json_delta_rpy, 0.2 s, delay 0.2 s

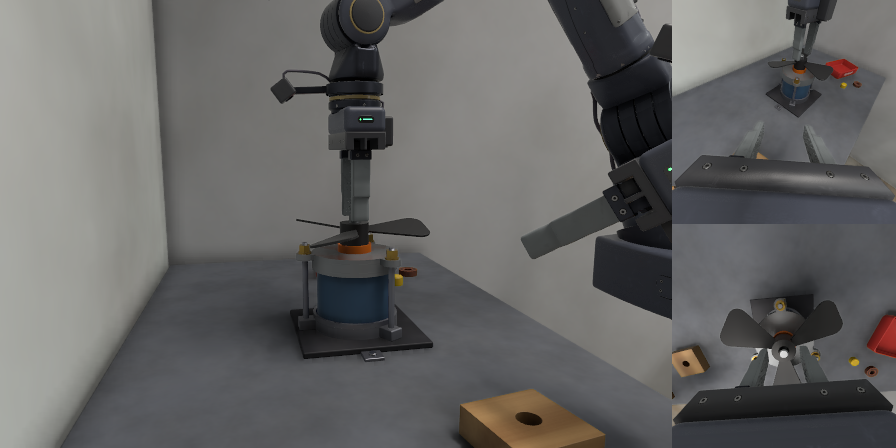R 510 -280 159, 0 0 -100, -24 -97 0, 44. L 443 -35 157, 35 -77 -53, -91 -41 0, 56. Base. Camera 790 266 235, -42 -90 -15, -91 42 -1

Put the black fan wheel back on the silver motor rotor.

{"right": {"grip": 0.18}}
